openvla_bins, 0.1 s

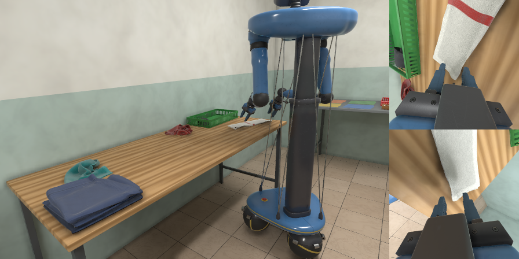R 654 -132 2010, -19 73 66, -37 -67 64, 39. L 398 -94 1900, -28 72 64, 62 64 -45, 39. Base. Camera 505, -5 -97 -26

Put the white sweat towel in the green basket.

130 125 127 123 131 128 110 129 124 130 126 118 119 110 128 128 128
